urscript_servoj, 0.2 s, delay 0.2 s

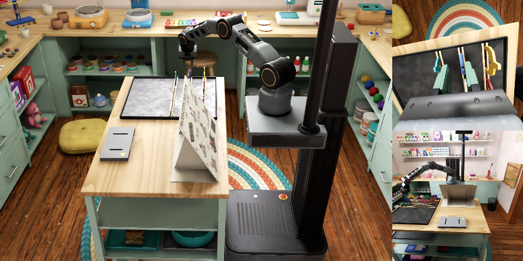R joints 48 61 58 -20 46 -126, 461 -519 915, 1 -37 -93, -100 0 -1, 30. Torso joints 536. Base. Camera 338 1575 1879, 3 -83 -56, -100 -3 -1
servoj([0.8443, 1.0668, 1.0169, -0.3435, 0.7958, -2.2047])
rq_move(174)
set_torso([0.536])
set_base([0.000, 0.000, 0.0000])

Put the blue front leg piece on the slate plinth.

servoj([0.8435, 1.0663, 1.0408, -0.3521, 0.7812, -2.1946])
set_base([0.000, 0.000, 0.0002])
